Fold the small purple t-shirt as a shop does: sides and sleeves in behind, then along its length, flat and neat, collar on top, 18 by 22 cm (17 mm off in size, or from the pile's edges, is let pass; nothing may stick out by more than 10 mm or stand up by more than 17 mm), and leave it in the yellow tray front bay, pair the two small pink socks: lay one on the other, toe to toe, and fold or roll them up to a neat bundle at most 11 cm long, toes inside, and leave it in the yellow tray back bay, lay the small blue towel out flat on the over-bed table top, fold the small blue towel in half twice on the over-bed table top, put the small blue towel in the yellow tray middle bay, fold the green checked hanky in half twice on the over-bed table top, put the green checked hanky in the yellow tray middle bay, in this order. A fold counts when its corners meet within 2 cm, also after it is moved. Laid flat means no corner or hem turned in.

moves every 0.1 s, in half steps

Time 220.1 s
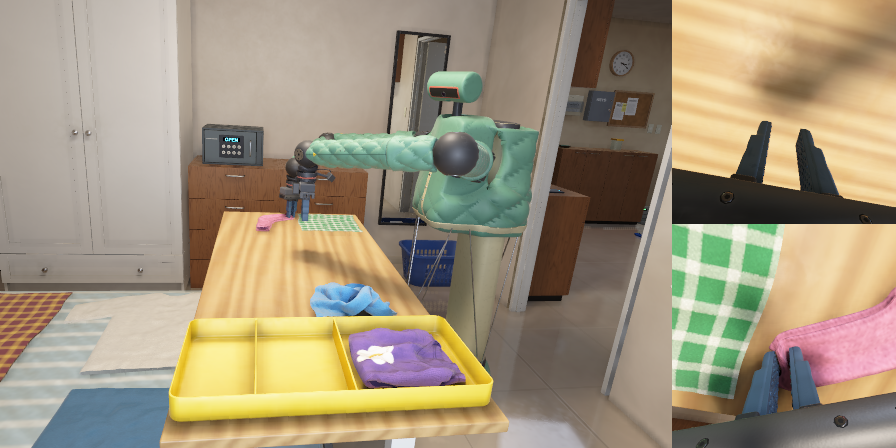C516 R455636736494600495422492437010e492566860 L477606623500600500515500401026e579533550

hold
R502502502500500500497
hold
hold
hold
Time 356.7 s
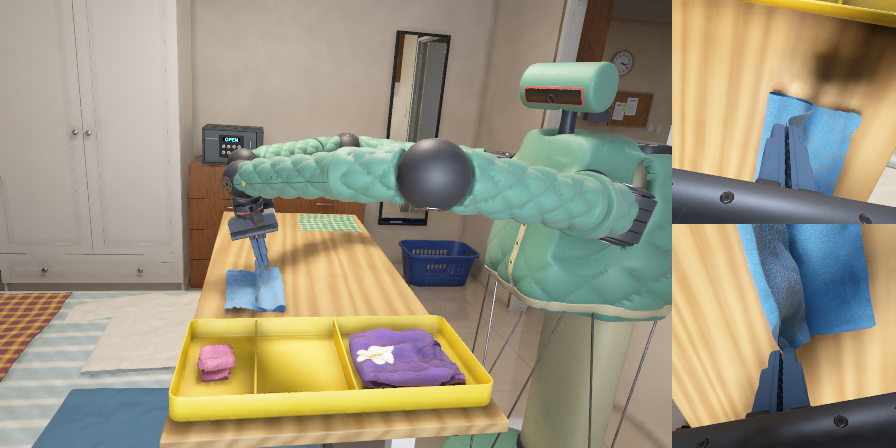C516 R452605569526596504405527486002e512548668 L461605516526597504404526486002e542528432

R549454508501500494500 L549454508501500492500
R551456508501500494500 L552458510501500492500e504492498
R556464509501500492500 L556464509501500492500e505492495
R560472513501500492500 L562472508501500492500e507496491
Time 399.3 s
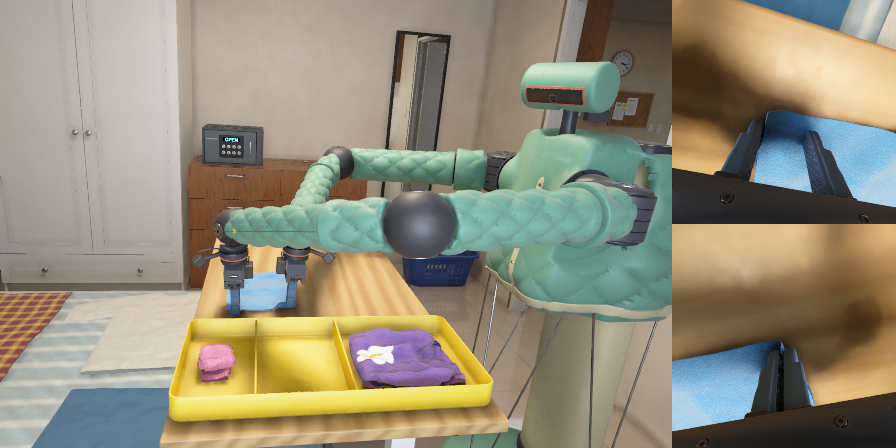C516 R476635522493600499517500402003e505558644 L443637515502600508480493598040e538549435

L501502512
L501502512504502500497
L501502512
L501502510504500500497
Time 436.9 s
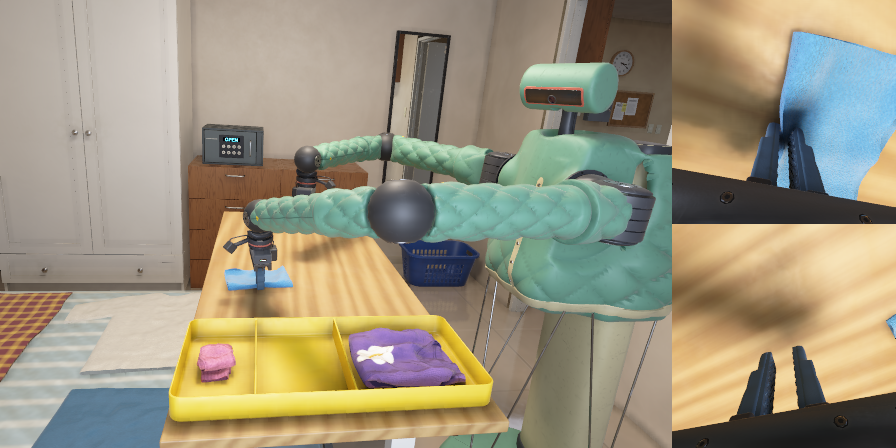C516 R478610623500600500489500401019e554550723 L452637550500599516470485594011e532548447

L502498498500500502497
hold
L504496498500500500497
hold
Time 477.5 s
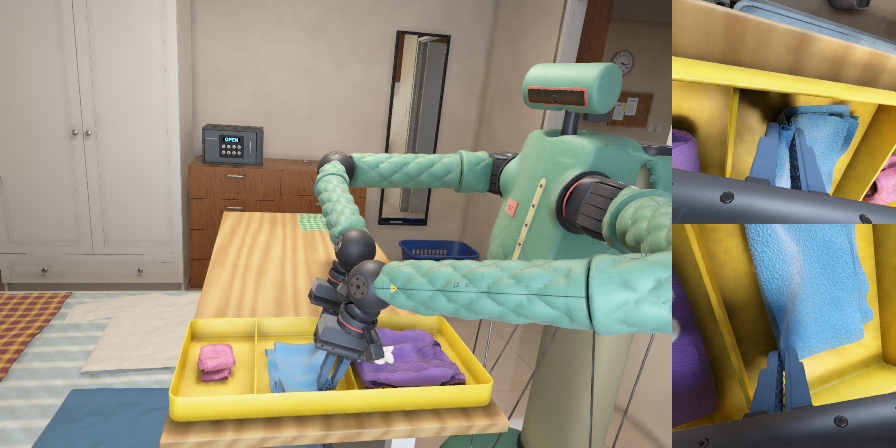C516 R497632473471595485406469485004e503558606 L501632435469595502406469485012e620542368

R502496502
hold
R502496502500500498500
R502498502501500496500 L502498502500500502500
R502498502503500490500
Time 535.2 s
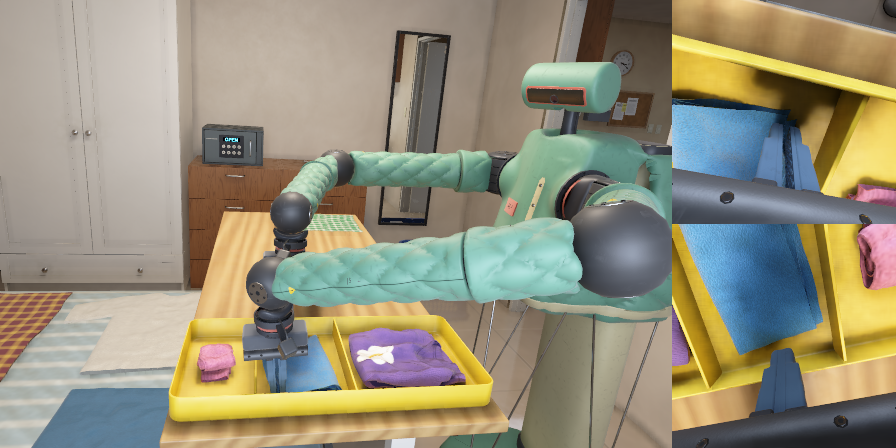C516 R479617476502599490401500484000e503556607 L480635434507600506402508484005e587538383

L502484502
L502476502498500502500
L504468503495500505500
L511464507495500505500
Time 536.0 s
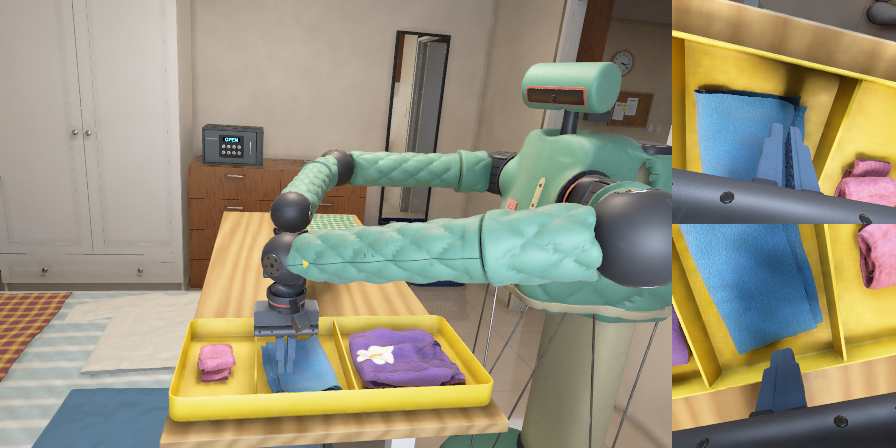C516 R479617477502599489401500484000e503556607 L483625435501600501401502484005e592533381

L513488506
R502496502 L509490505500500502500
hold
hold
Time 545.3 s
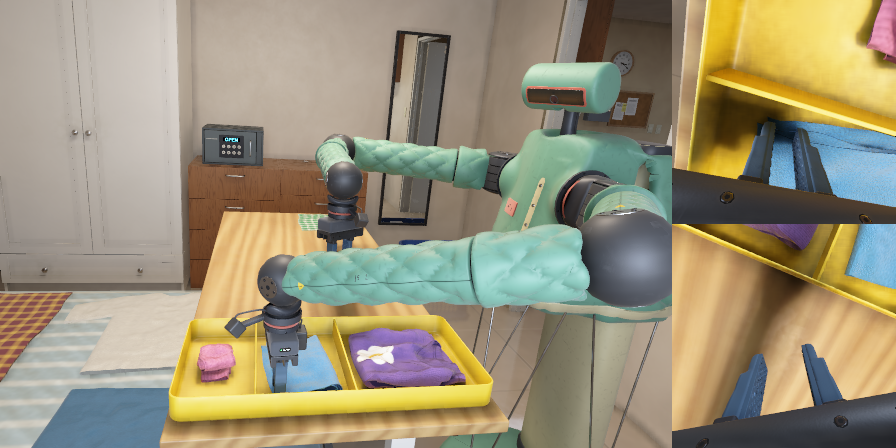C516 R505604511501600495428497431036e505547640 L480635434500600501476499597019e589540382

L502502502
L502502502498500500509
hold
hold
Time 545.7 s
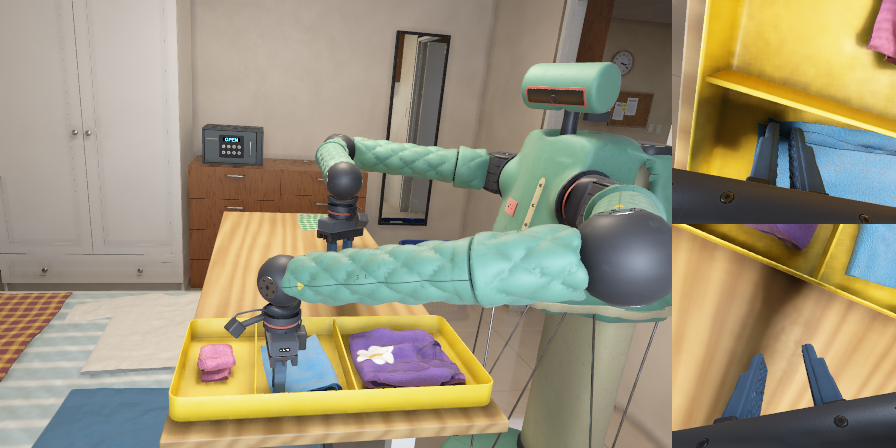C516 R505604511501600495428497431036e505547640 L480635434500600500476500597014e589540382

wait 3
L502500502
L502498502
L502496502500500500500
L502490502
L502480502
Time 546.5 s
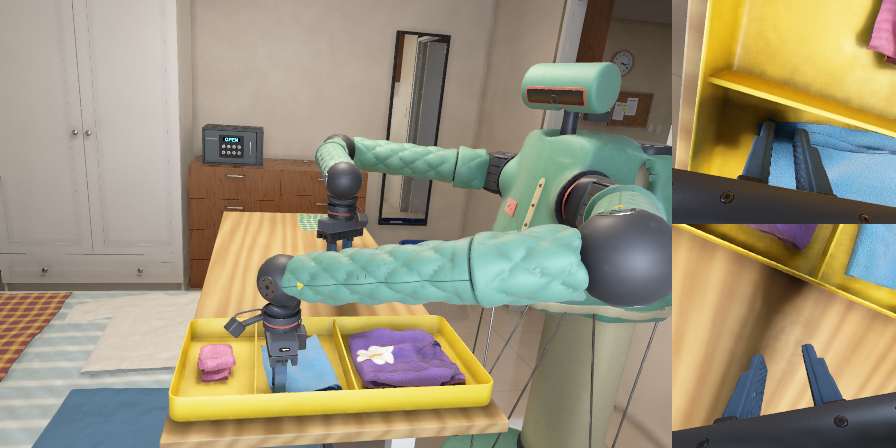C516 R505604511501600495428497431036e505547640 L480635434500600500476500597020e589540382

L502470504
L502460504500502500500e491488507
L504454501500504500500e491484507
L504452503500506500500
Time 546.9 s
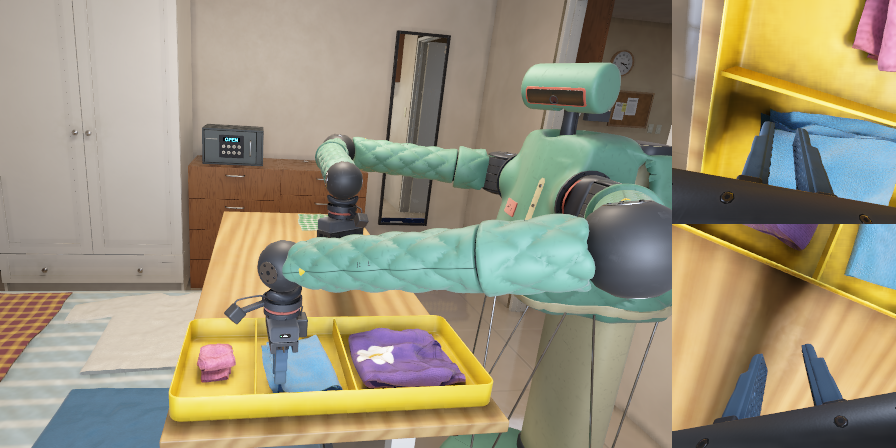C516 R505604511501600495428497431036e505547640 L480627434500600500477500597020e591537381

R502498502 L504454503500508500500
L505466505500510500500
L505478507500508500500
L505488505
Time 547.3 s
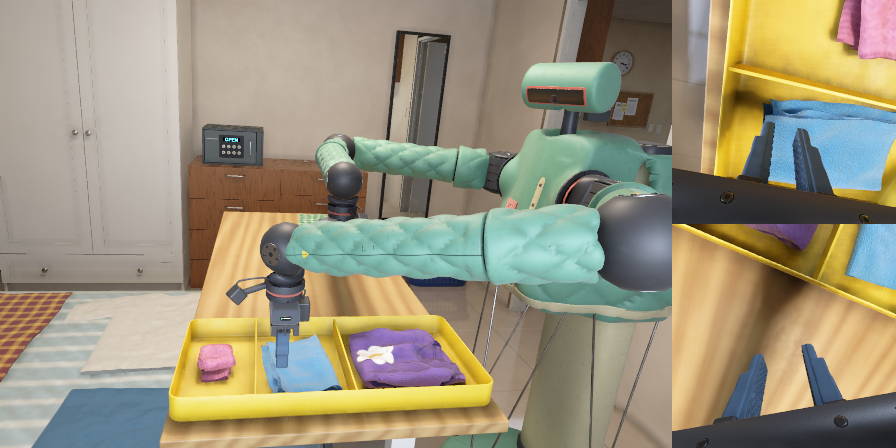C516 R505604511501600495428497431036e505547640 L481620435500600501484499599020e592535381

L502492504500502500500
hold
hold
L504504501500500500510
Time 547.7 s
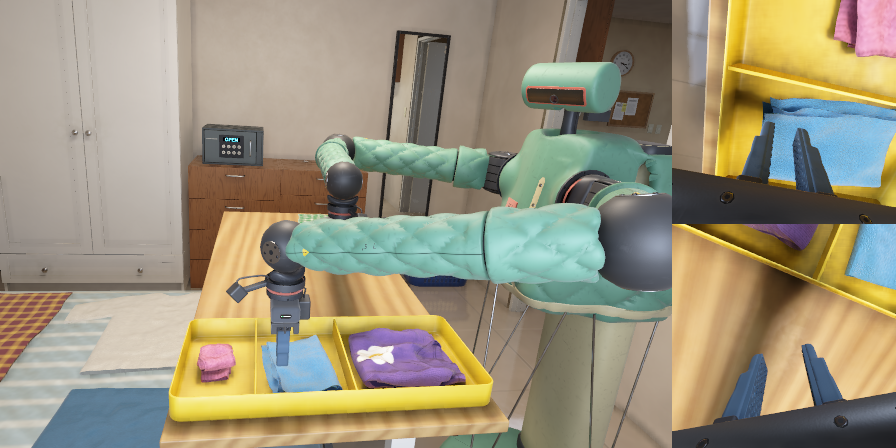C516 R505604511501600495428497431036e505547640 L481620435500600501484499599020e592535381

L504510501
L506520499502500500500
L508528497504500501500
L507534495504500501500e488522503
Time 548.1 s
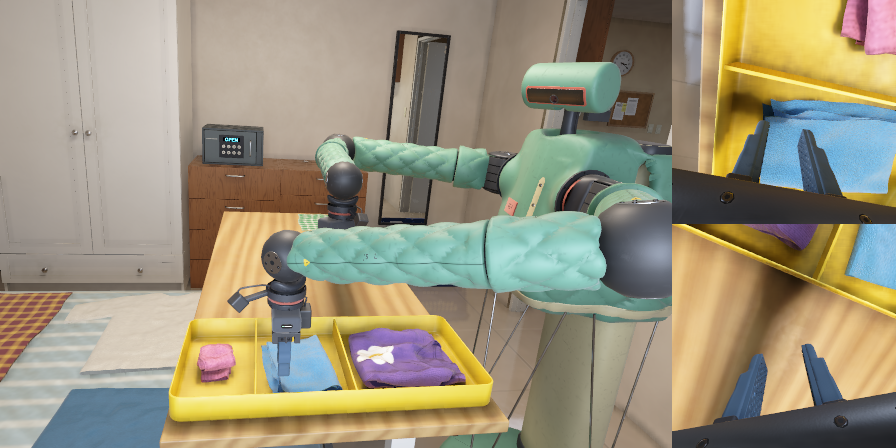C516 R505604511501600495428497431036e505547640 L482625435500600502484498599030e593537380

L506532497504500501500e487514506
L504528500e485520506
L504522500e485520506
L502516502e483514508
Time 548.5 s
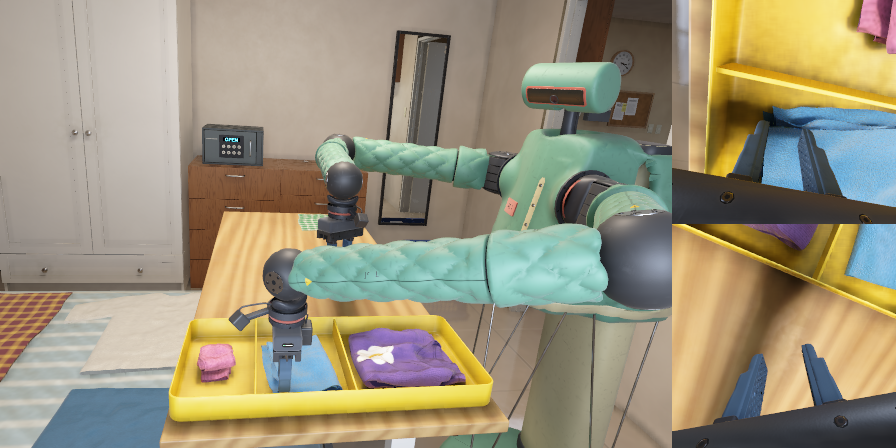C516 R505604511501600495428497431036e505547640 L482632434499600504484495599030e593540379

L502512502500500500500
L502506502
L502504502
L502504502
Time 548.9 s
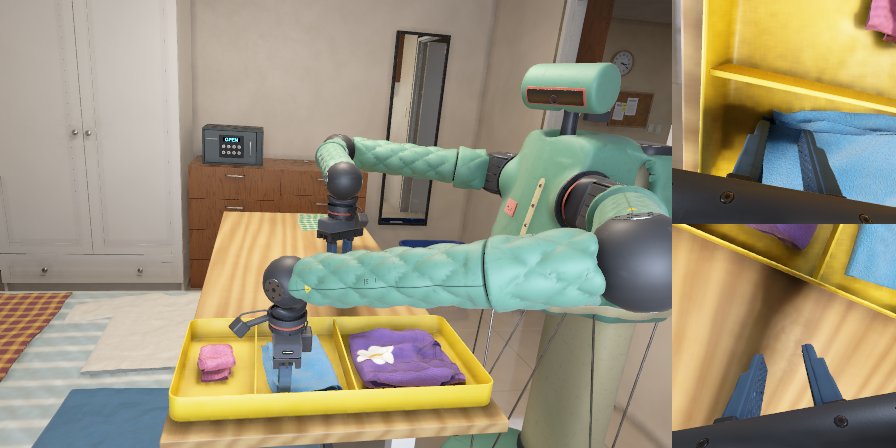C516 R505604511501600495428497431036e505547640 L482634434499600505484495599030e593541380

L502502502
L502500502
L500500502
hold
L502500502
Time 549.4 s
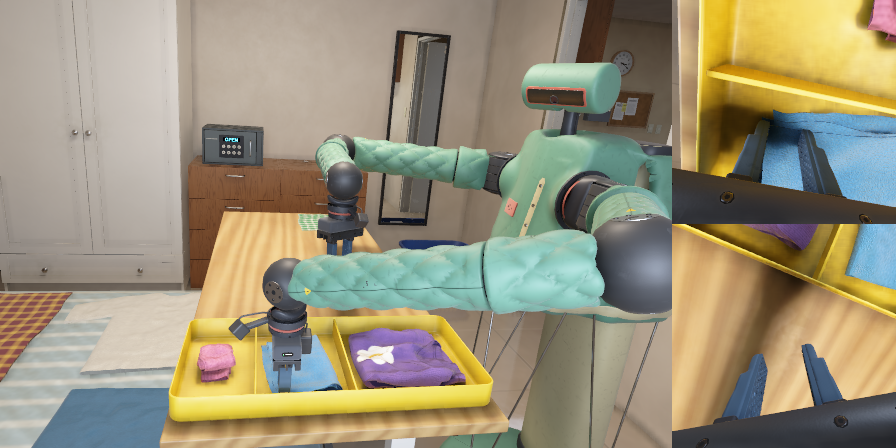C516 R505604511501600495428497431036e505547640 L482635434499600505484495599030e593541380

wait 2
L502500504500500500497
hold
L501500506
L501500506500500500497
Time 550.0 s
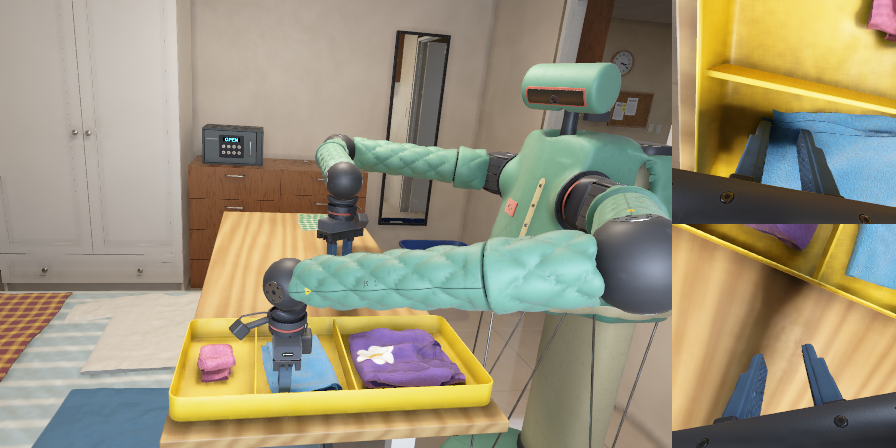C516 R505604511501600495428497431036e505547640 L482635434499600505484495599027e592541380

L501500506
L503500506500500500497
hold
L502500504500500500497
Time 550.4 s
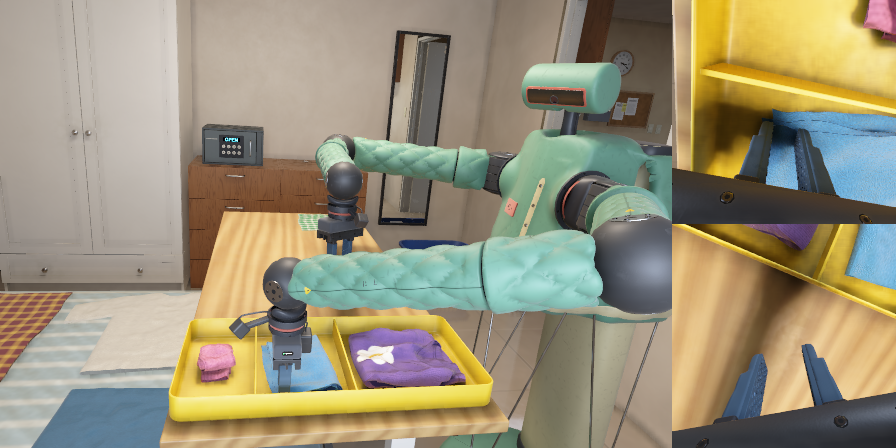C516 R505604511501600495428497431036e505547640 L482635435499600505484495599023e592541380

hold
hold
L502500502
L502500502500500500497
L502500504500500500497
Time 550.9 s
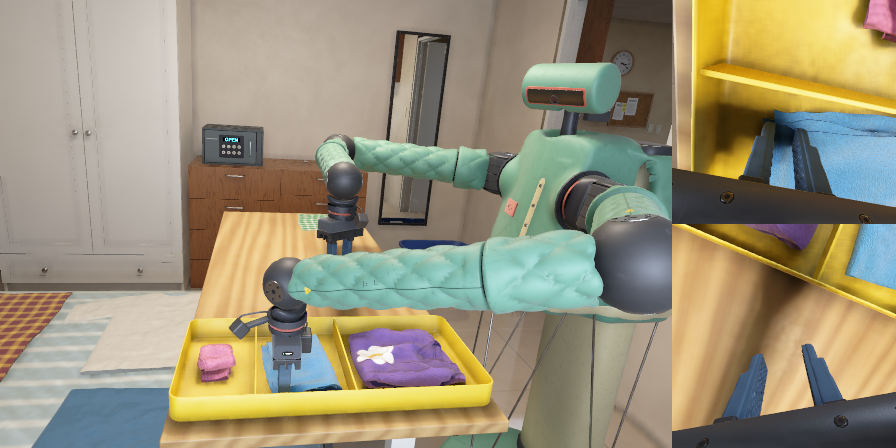C516 R505604511501600495428497431036e505547640 L482635435499600505484495599019e592541380

L503500506500500500497
L501500506
L501500506500500500497
hold
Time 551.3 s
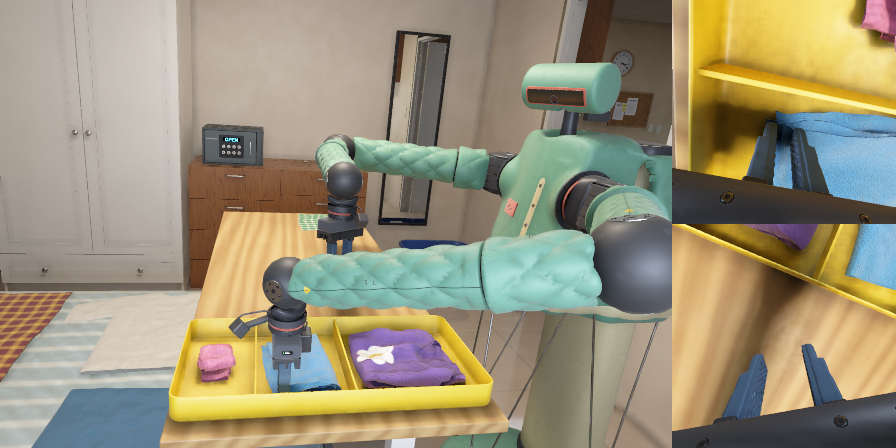C516 R505604511501600495428497431036e505547640 L482635435499600505484495599015e592541380

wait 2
L502498504
L502496504
L502492502
L502488502
L502478502
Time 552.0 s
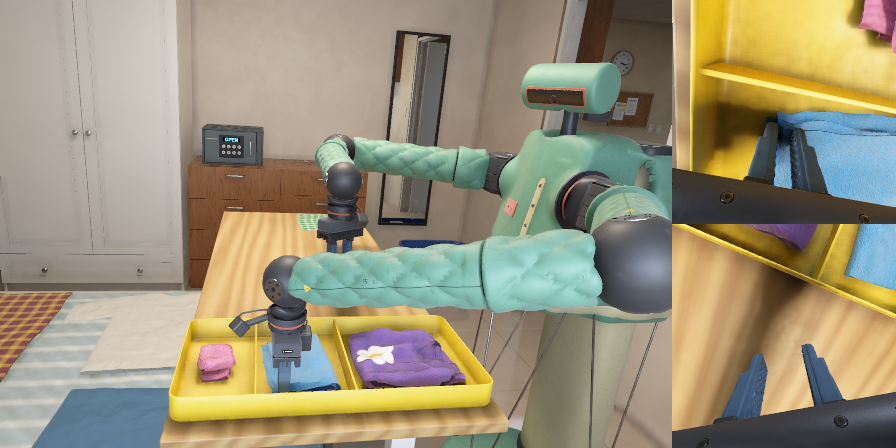C516 R505604511501600495428497431036e505547640 L482634435499600505484495599014e592541380

L502470504496500499500
L504462503e485484510
L504458503496500499500
L504458503494500499500
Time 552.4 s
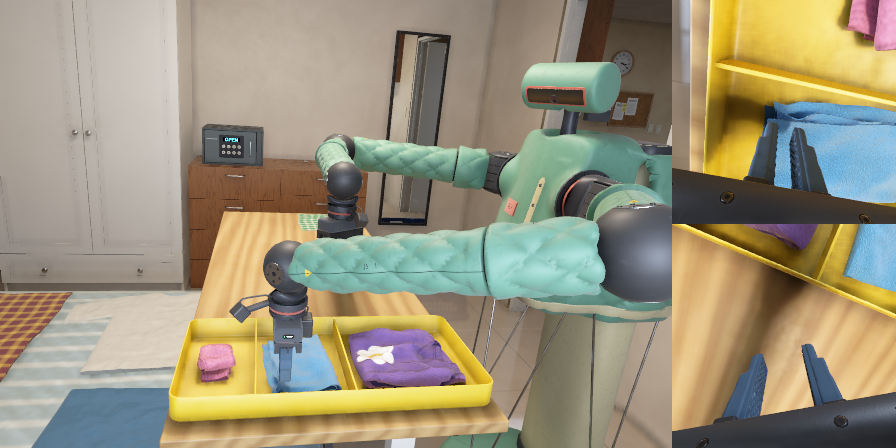C516 R505604511501600495428497431036e505547640 L483627435500600503484497599014e593537380

L505460505
L505466505498500500500
L504476503
hold
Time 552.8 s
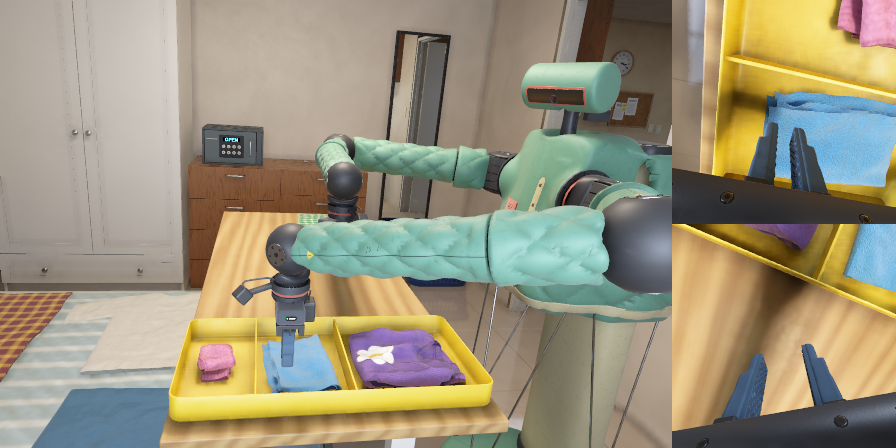C516 R505604511501600495428497431036e505547640 L483621436500600501484499599014e593535380

hold
L502496502
hold
L503494506500500500534
L504494514
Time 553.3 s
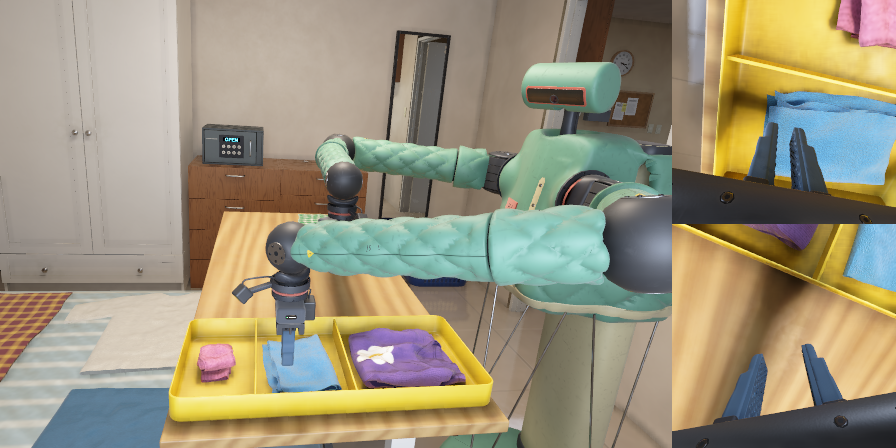C516 R505604511501600495428497431036e505547640 L483620436500600501484499599017e593535380

L503492526
L506486550e468490520
L509482571
L510478579
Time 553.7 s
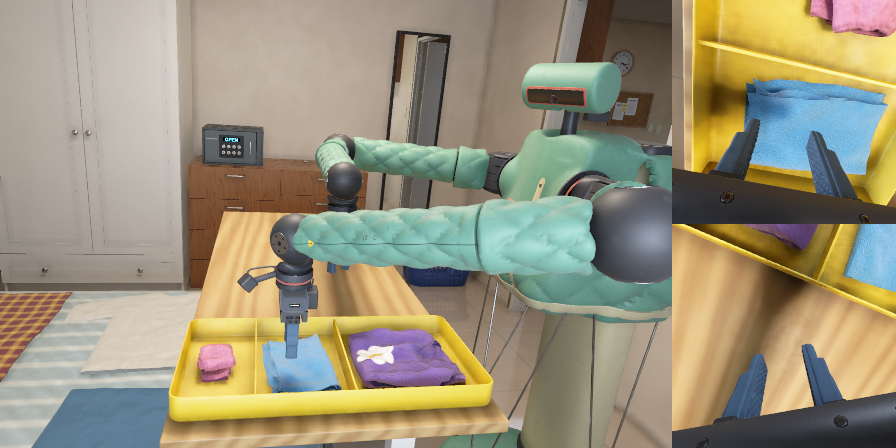C516 R505604511501600495428497431036e505547640 L484618446500600501484500599048e590532382

L512482577
L509486557
L506490533e474496517
L504492518
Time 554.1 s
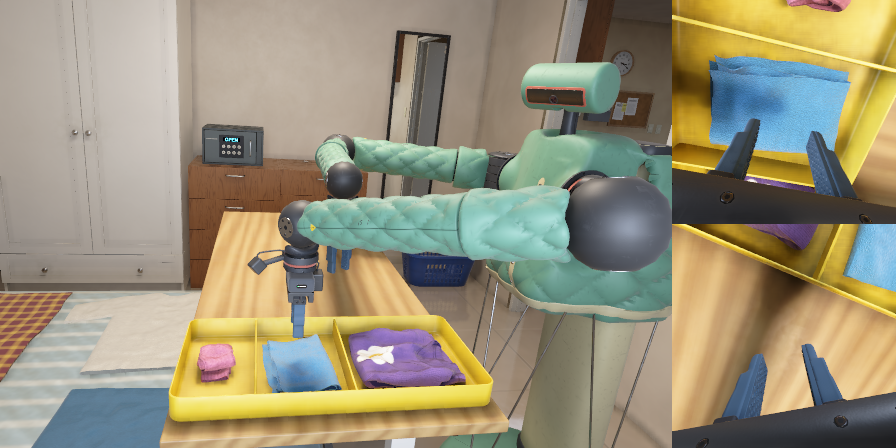C516 R505604511501600495428497431036e505547640 L486616458500600500484500599048e586531385

hold
hold
hold
R503496510500496500496 L501492508498500500484
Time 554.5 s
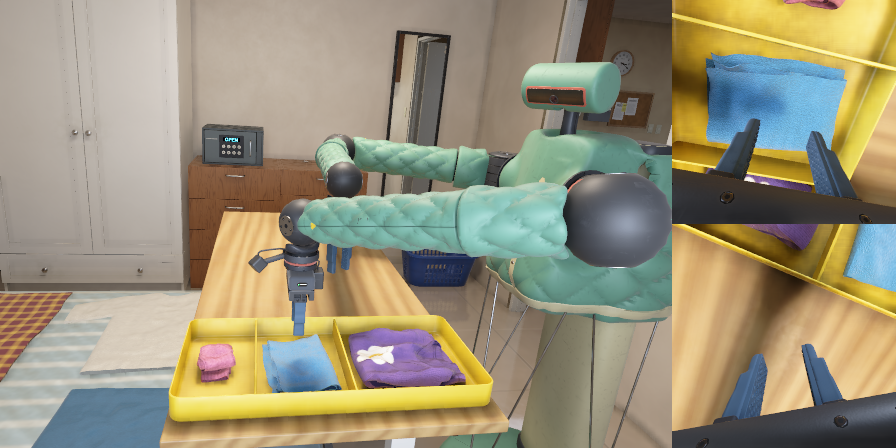C516 R505604511501600495428497431036e505547640 L486615459500600501484500599048e585530386

R508492517500494500500 L500486516
R514488532502490502500 L498474532
R520484546502484502500 L498464547
R526480559504478501500 L496456565e458484534
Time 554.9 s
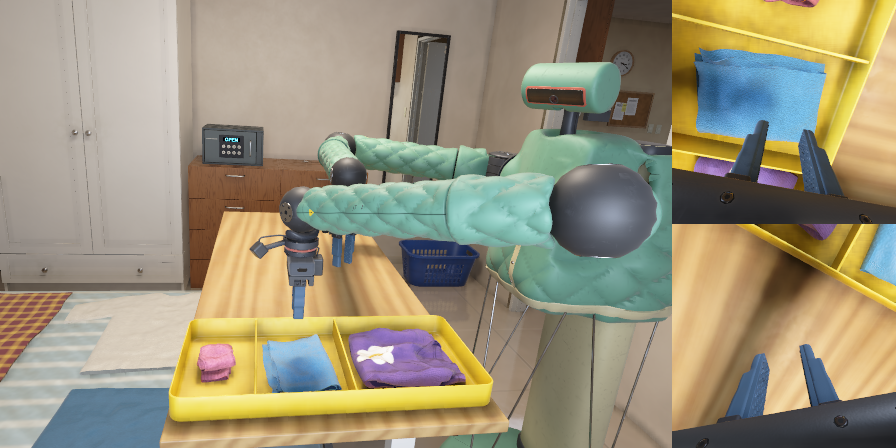C516 R508602519500600496435497424032e506546646 L485610466500600500484500599032e582528388

R531478569504472501500 L496454579e453478540
R533480570504470500500 L495458587e445482547
R532482564504472500500 L493466592e444486549
R533482556502472502500 L492472594e440488554
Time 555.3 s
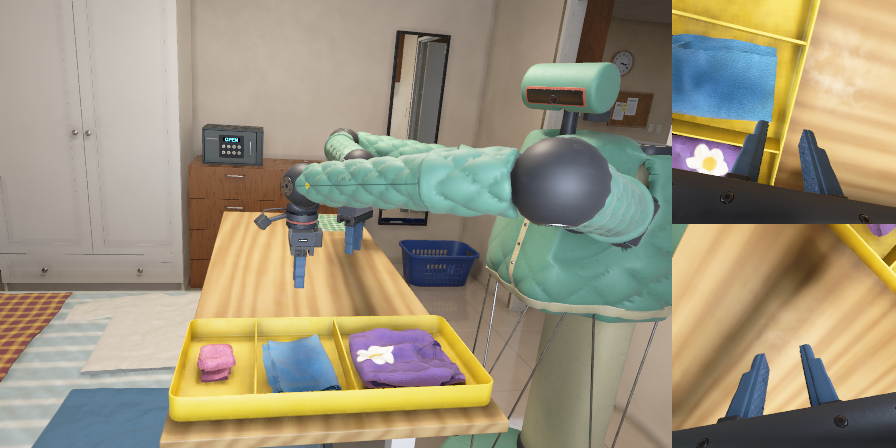C516 R515598533500600499453499412032e509544658 L483602485500600500484500599032e573522397

R533484550502470502500 L493476592e442488556
R532486546502470500500 L496476595e441490560
R532488542500472498500 L496478595e443492562
R533490540500472500500 L496480595e443494564
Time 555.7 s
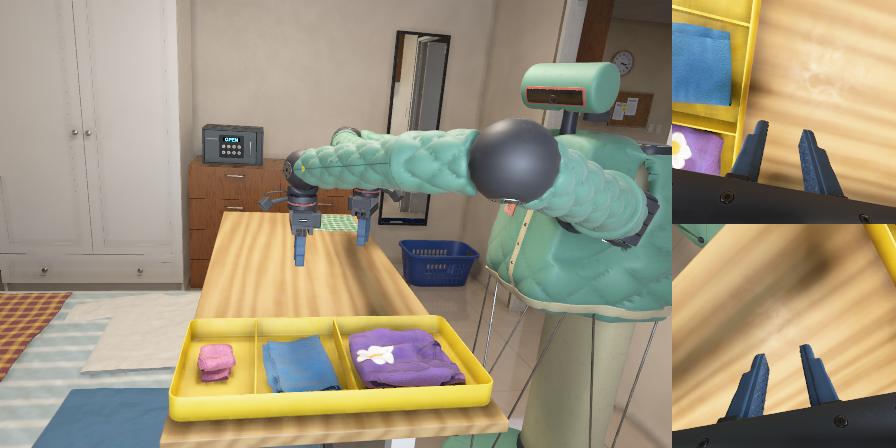C516 R522596542500600499474499403032e512543667 L482598505500600500484500599032e562518409

R533492538500470500500 L494482596e444494567
R533492534500470500500 L494484597e444498569
R532494532502470500500 L494486597e445500573
R530492527502472500500 L496490593e449502573
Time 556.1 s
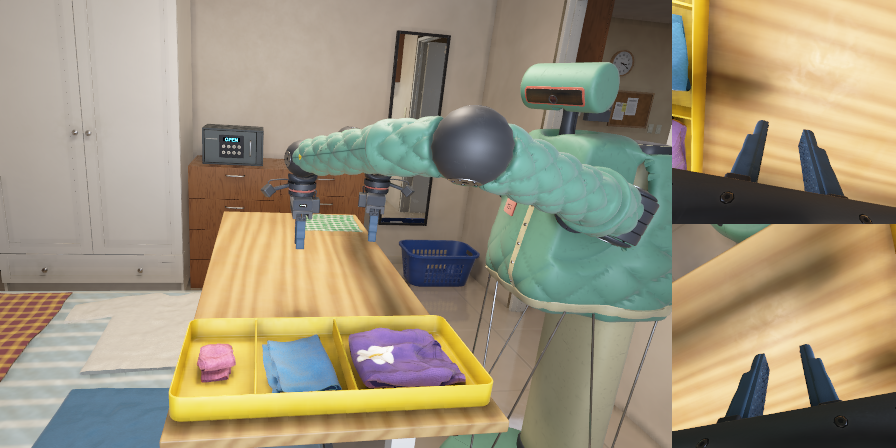C516 R528595550500600500497500400032e515542674 L480595527501600500484501599032e552515423

R531492522500472500500 L496492593e451502575
R526496517500476500500 L498494577e460506564
R521496509500480500500 L500494563e466510553
R514496502500488500500 L499494540e476510537
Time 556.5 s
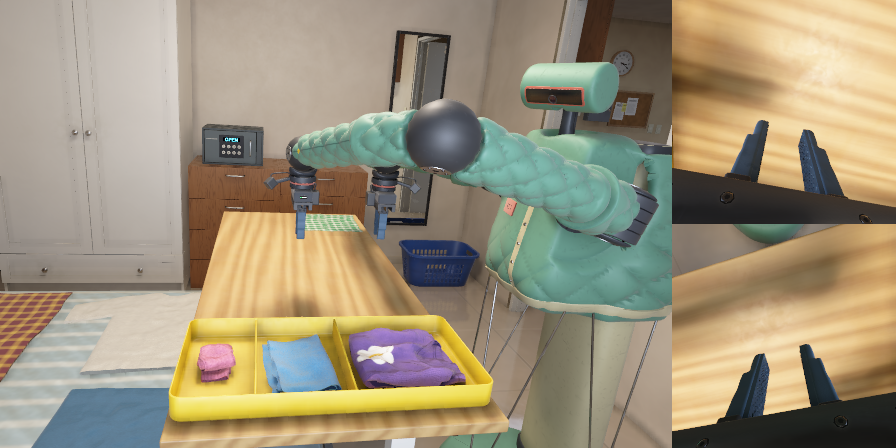C516 R533594553500600499513499401032e517543677 L479594543501600499484501599032e544514436

R510498499502492500500 L501496522
R508498499 L503496508
L502498502
hold
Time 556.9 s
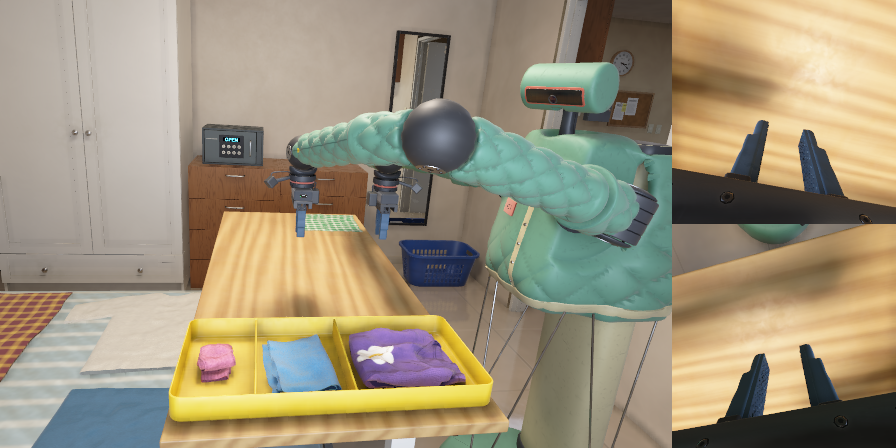C516 R534594554500600500516500401032e517543677 L479594545500600500484500599032e543514439

hold
hold
hold
R501498496 L503496496
R503498494 L503496492
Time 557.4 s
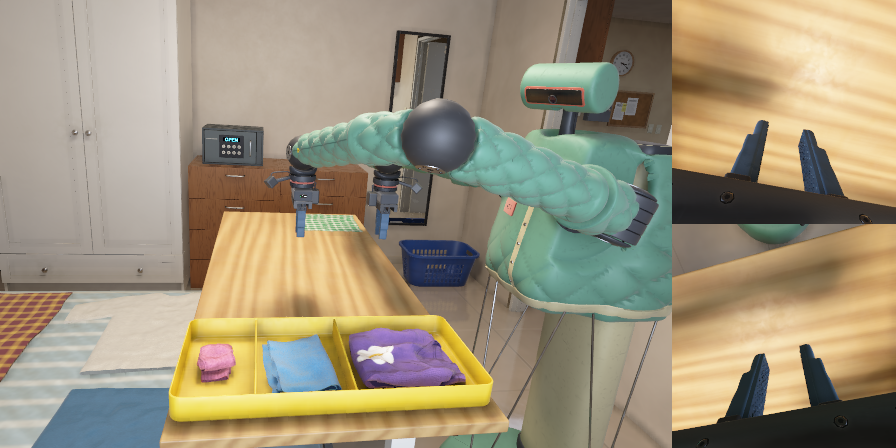C516 R534594554500600500516500401032e517543677 L479594545500600500484500599032e543514438

hold
hold
L504498500
hold
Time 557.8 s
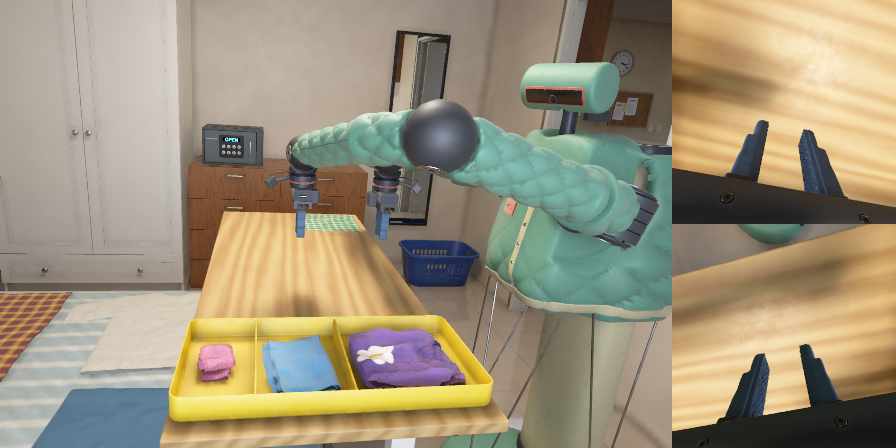C516 R534595553500600500516500401032e517543677 L479594544500600500484500599032e543514438

hold
B500497500
B499493500
B499488500
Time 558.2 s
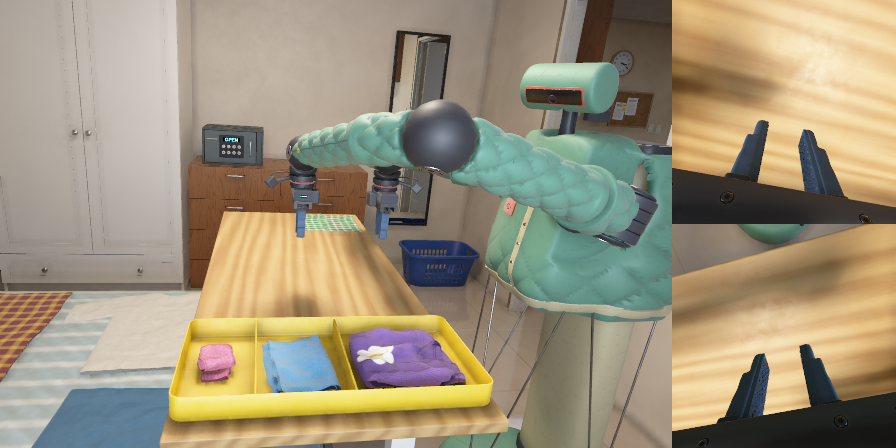C516 R534595554500600500516500401032e517543678 L479594545500600500484500599032e543514439

B498484500
B498479500
B497474500
B497470500
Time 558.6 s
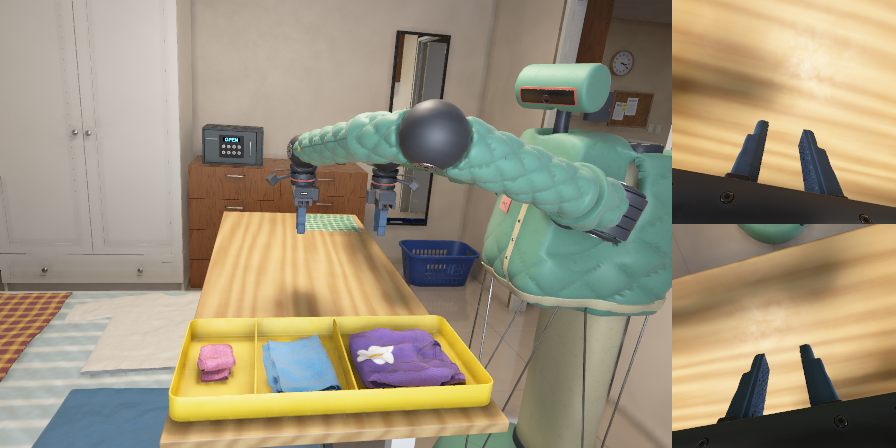C516 R533594563500600500516500401032e516543687 L478594554500600500484500599032e542514448

B497466499
B496461499
B495459500
B495455499
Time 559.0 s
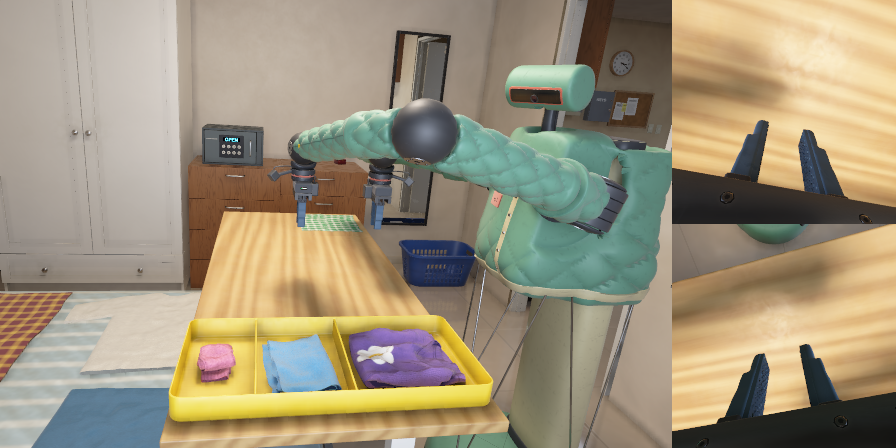C516 R532595580500600500516500401032e515543703 L477595571500600500485500599032e541514465

B495452499
B495448499
B494446499
B494443499
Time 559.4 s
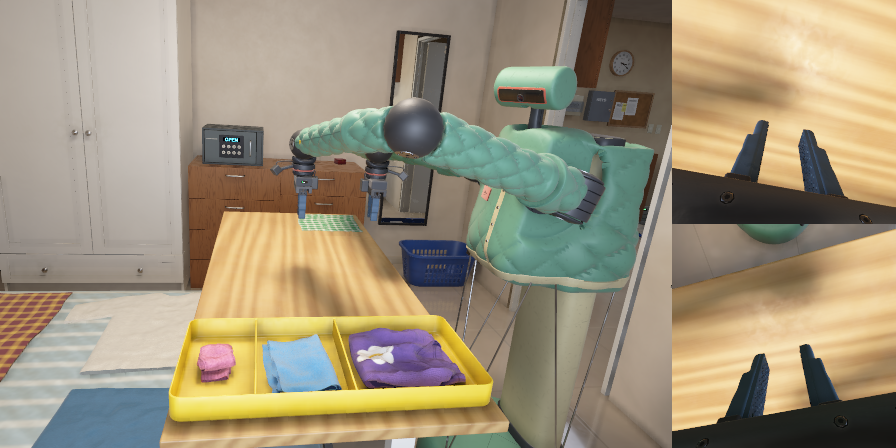C516 R531595602500600500515500401032e514543726 L476594593500600500485500599032e540514487

B494442500
B494441500
B494440499
B494437499
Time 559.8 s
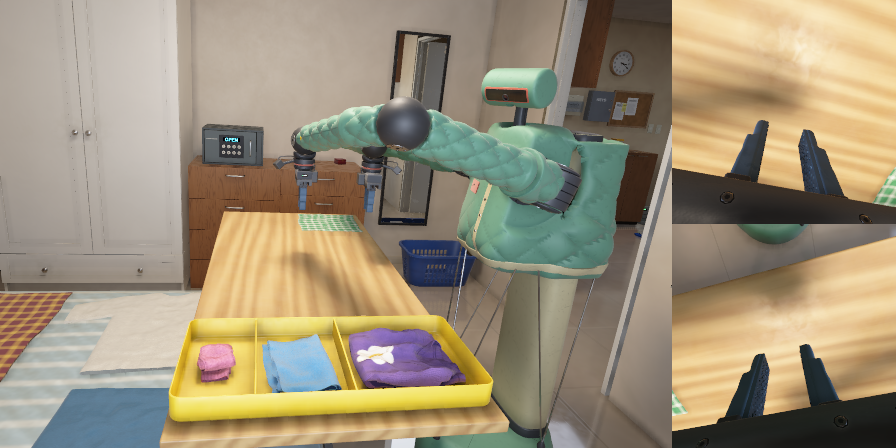C516 R529594628500600500515500401032e513543752 L475594620500600500485500599032e538514513

B493437499
B493436499
B493436499
B494438499
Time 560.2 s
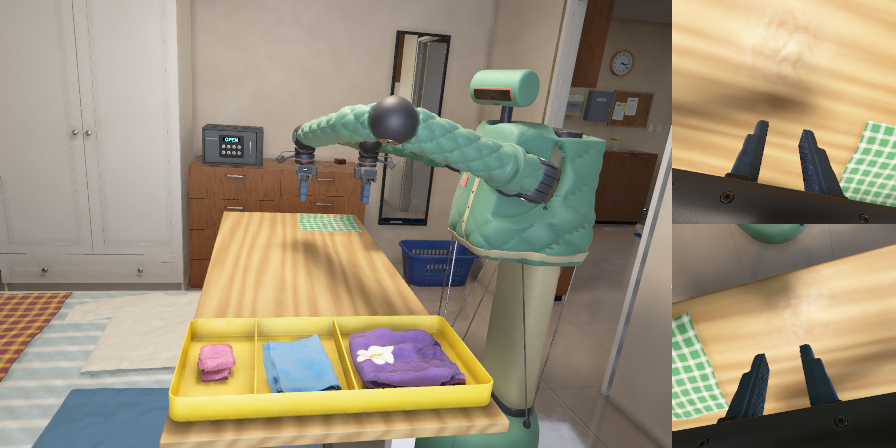C516 R528594657500600500515500401032e512543780 L473594648500600500485501599032e536514541

B494438499
B493439500
B493442500
B494444499
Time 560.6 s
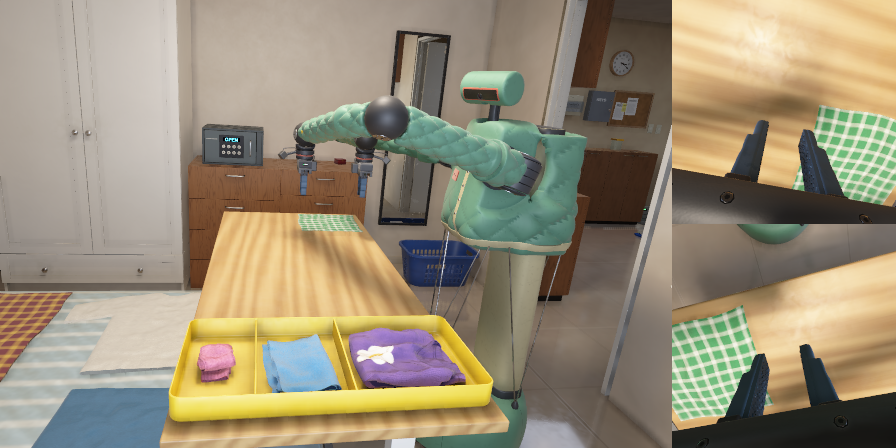C516 R527595683500600500515500401032e510543807 L472595675501600500485500599032e535514568

R503496496500500500500 B495446499
R501498496 B495448499
B495451499
B495454499
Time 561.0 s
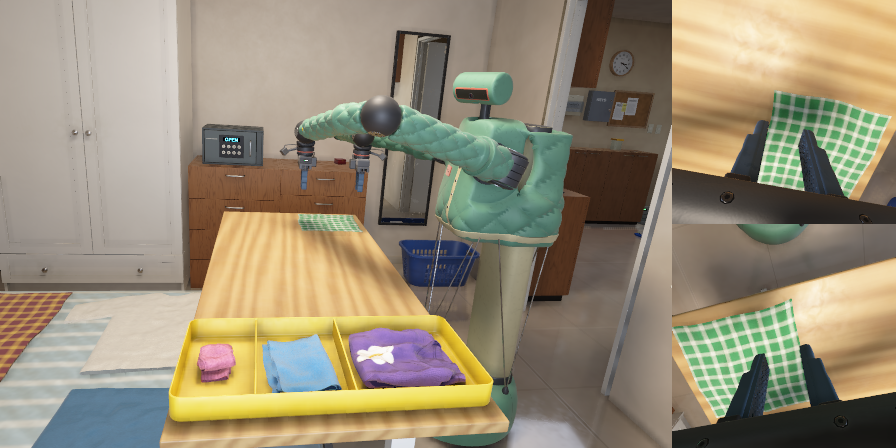C516 R525595707500600500514500401032e509543830 L470595698500600500486500599032e533514591

B496458500
B496460500
B496465500
B496468500
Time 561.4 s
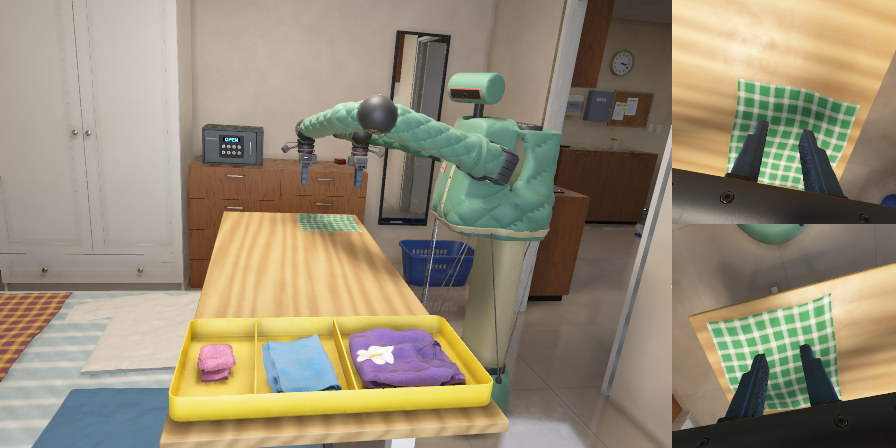C516 R524595724500600500514500401032e509543847 L469594716500600500486500599032e532514609

B497474500
B498477499
B498482499
B499487500
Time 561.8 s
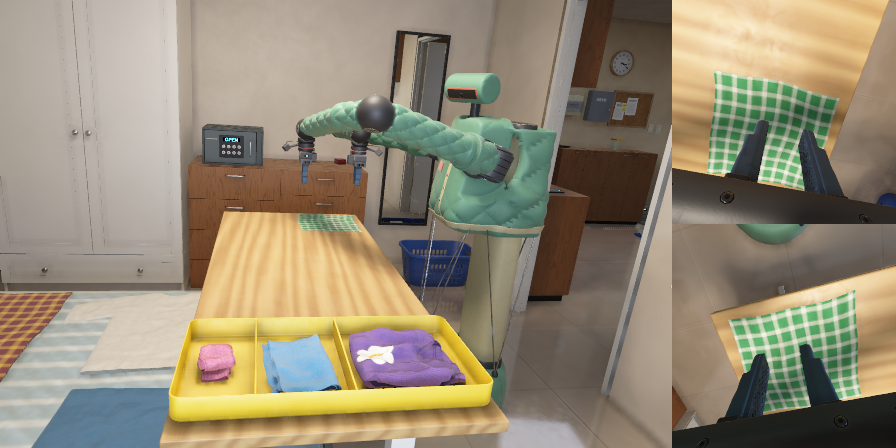C516 R524595734500600500514500401032e508543857 L469594726500600500486500599032e532514619

B499491500
hold
hold
hold
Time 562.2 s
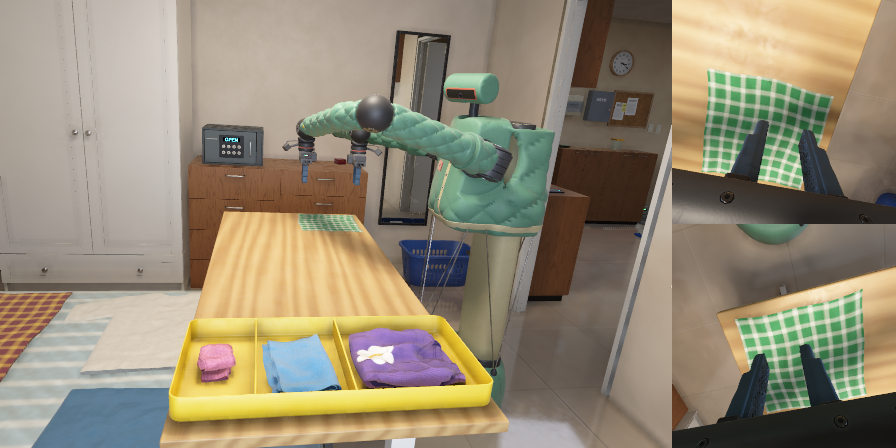C516 R524595737500600500514500401032e508543860 L469594729500600500486500599032e532514621

hold
hold
R501502508500500500496 L501502508500500500496
R502508516 L500506514
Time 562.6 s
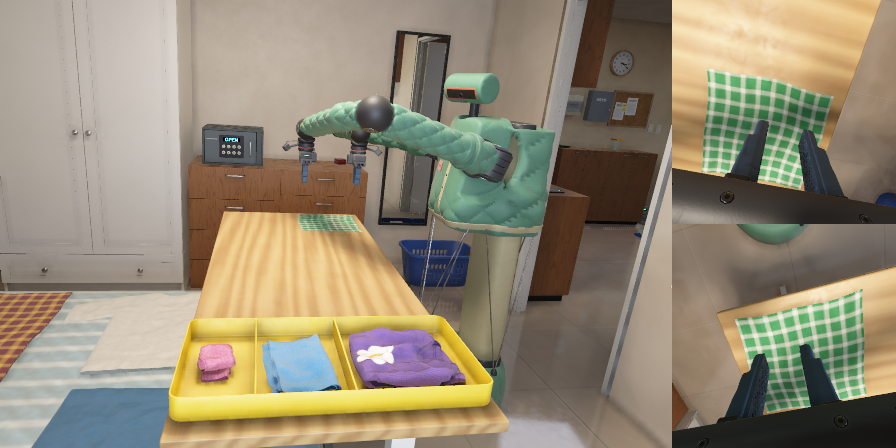C516 R524595737500600500514500401031e509543861 L469595729500600500486500599032e531514622

R501516528500498500500 L498516529500498500500
R499526542 L493526543
R497542557500498500500 L491542558500498502500e465532559
R498556567500498500500 L490556566500498502500e462538567
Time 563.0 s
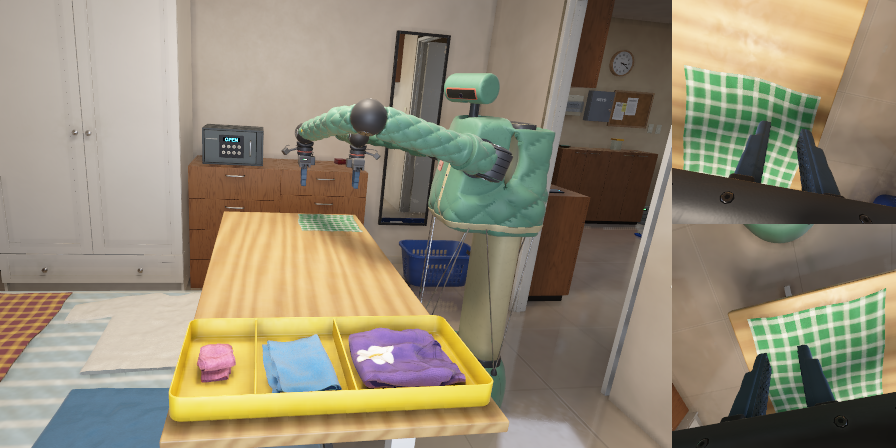C516 R523601746500600500516500401028e514548871 L467601738500600500485500599028e526518630

R500568563500498500500 L492568562e464548563
R498574551500498502500 L492576551500498500500e467556557
R500584530 L494584533e471560546
R502586514 L500588516e479560529
